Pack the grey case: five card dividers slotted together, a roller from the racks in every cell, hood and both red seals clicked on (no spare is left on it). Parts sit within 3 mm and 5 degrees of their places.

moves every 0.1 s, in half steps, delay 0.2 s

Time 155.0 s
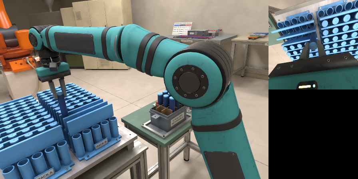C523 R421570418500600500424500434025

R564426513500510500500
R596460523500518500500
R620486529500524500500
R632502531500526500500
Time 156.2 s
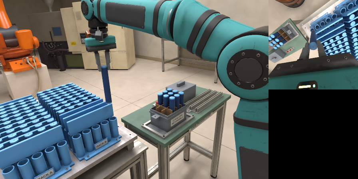C523 R470552431500600500407499463025

R630534530501524499500
R630534530501526499500
R629536531501526499500
R630534530501526499500
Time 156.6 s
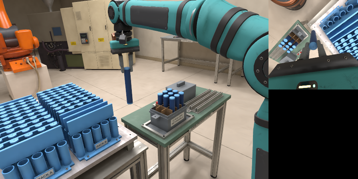C523 R493558436500600500403500477025

R629538531501526499500
R627538530501526499500
R614540526501524499500
R592540522501520499500
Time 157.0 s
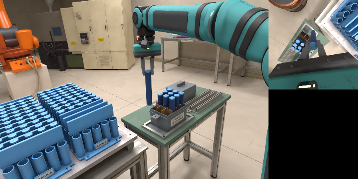C523 R515564442500600500400500493025

R561532513501512499500
R531518507501506499500
hold
hold
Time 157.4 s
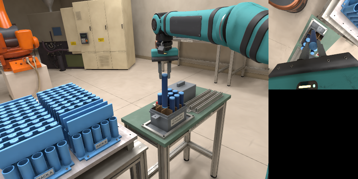C523 R532571446500600500400500506025

R500496497
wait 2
R503516497
R503538497
R503568497
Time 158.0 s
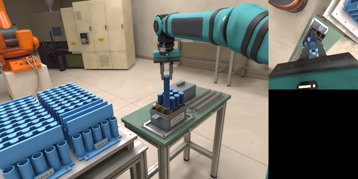C523 R534572447500600500400500507025

R500586497
R500598497
R500600497
R501586496
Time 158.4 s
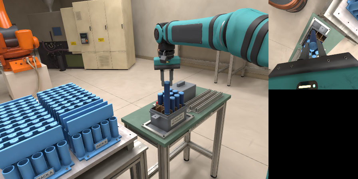C523 R534582447500600500400500507025

R501568499
R501548499
R501538499
R500522497
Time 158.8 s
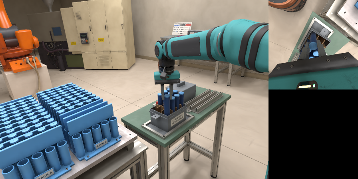C523 R534599447500600500400500507025

hold
hold
hold
R501498499500500500510
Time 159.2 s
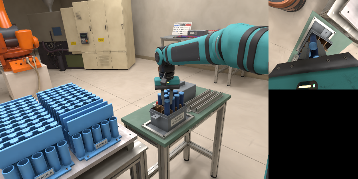C523 R534604447500600500400500507025

hold
hold
hold
R501494496
